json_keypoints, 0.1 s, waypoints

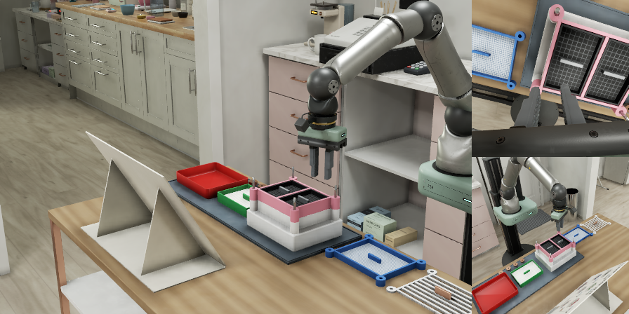R 617 32 180, 0 0 -100, 35 -93 0, 26. Base. Camera 1656 1224 771, -52 -79 -33, -83 56 -2
{"arm": {"points": [616.6, 31.2, 300.3, 608.6, 53.0, 180.3, 624.9, 10.0, 180.3]}, "base": [0.0, 0.0, 0.000]}

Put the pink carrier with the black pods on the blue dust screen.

{"arm": {"points": [624.3, -25.4, 307.0, 622.9, -3.0, 186.9, 625.6, -48.9, 187.1]}}
